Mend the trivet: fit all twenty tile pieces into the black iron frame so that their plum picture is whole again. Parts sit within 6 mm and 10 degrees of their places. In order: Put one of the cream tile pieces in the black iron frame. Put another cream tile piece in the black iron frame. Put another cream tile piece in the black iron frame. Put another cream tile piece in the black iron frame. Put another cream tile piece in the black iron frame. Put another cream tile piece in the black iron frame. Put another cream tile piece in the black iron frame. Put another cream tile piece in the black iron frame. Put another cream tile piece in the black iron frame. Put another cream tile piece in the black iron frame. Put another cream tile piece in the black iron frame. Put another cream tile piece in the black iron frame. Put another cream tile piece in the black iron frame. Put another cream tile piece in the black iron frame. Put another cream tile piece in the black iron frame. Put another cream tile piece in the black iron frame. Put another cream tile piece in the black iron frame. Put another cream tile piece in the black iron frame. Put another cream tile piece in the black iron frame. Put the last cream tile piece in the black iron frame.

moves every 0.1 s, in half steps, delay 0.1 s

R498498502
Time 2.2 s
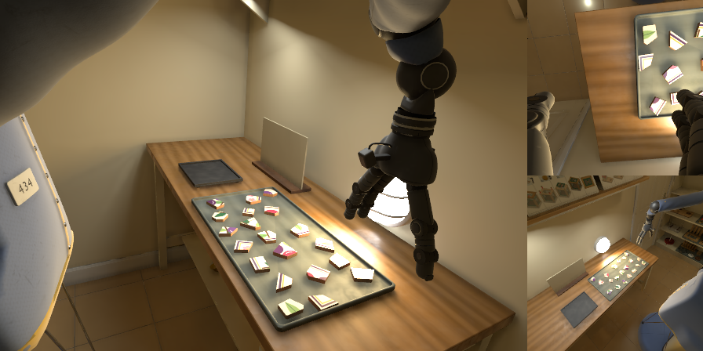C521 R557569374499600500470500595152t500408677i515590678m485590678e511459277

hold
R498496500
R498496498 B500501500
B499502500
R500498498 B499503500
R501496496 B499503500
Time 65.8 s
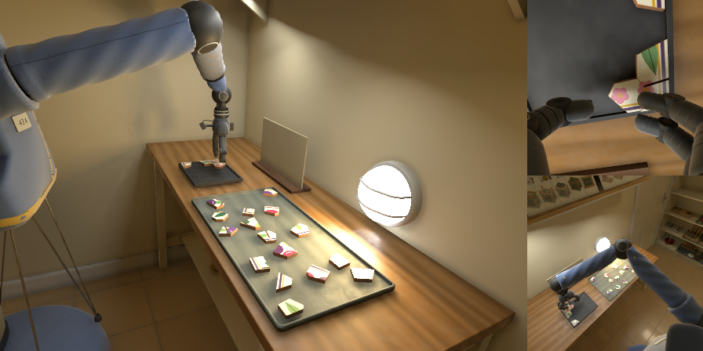C521 R465611579500600500479500598048t500464659i515535661m485535661e459490477

R542490380500530500500e543498388
R543498376500532502500e539504385
R543498376498534502500e533504386
R543498376498536502500e529508385
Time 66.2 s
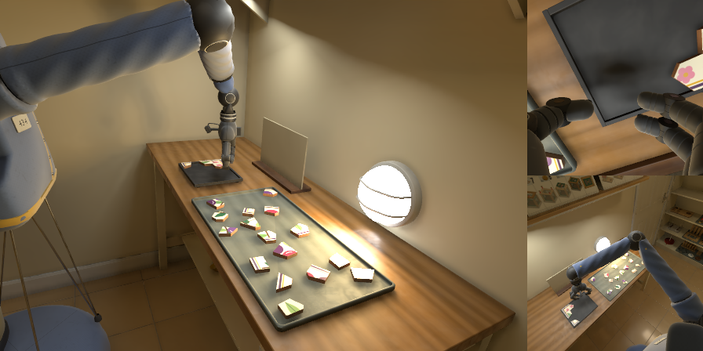C521 R475610550500600501505499600049t500463659i515535661m485535661e469488446

R543498378498536500500e523508386
R543498378498538500500e518512387
R543498378498540502500e512512386
R545498378498540502500e506512387
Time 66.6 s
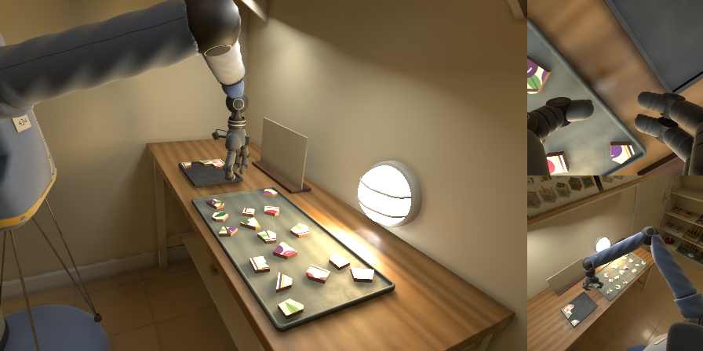C521 R485610523500600500533500594049t500463659i515535661m485535661e473489420

R544498380498538500500e501512390
R543498378498538500500e496510389
R541498378498538500500e491514390
R543498378500538500500e487516391
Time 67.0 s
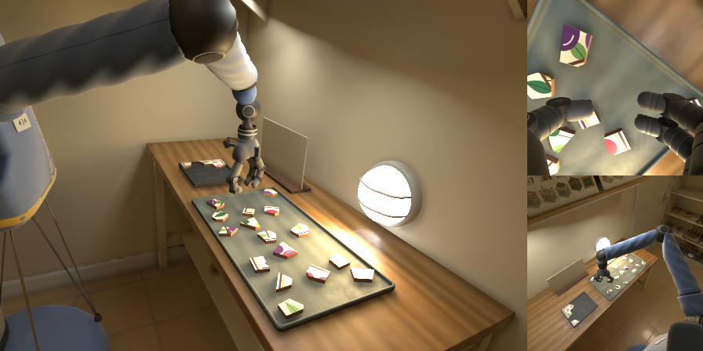C521 R494610500500600500555500583049t500463659i515535661m485535661e473491402

R545496378500536500500e482514395
R545496378498534500500e479512402
R542498380498530500500e478518408
R539504385498528500500e478522416
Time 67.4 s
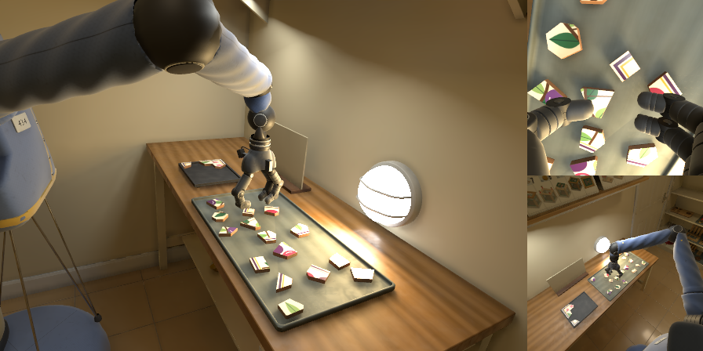C521 R505610471500600501577499564049t500463659i515535661m485535661e467494373

R535512397498524500500e480522429
R525522427498516500500e487522453
R514526458498510500500e496522477
R505518483
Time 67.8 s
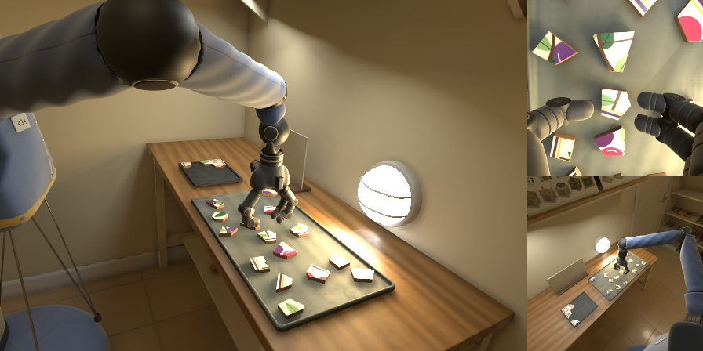C521 R511613455500600501584500554049t500463659i515535661m485535661e464497362

hold
hold
hold
hold
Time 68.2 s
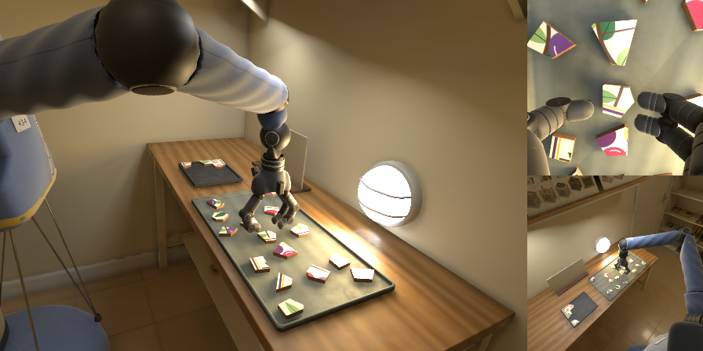C521 R511615453500600500585500553049t500463659i515535661m485535661e464499361

hold
R500496502
R499496504
R497496504
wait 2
